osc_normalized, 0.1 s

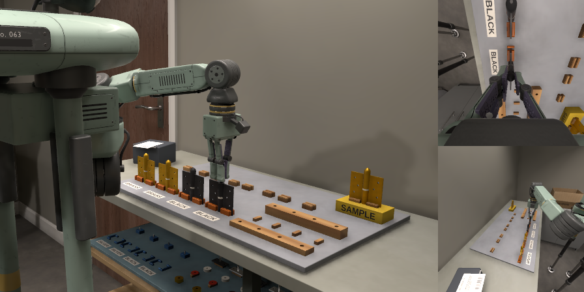R 561 -61 118, 1 0 -100, 99 -10 1, 14. Base. Camera -294 -798 425, 74 64 -21, 66 -75 2

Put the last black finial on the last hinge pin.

[0.000, 0.001, -0.018, 0.000, 0.000, 0.000, 1.00, 0.000, 0.000, 0.000]
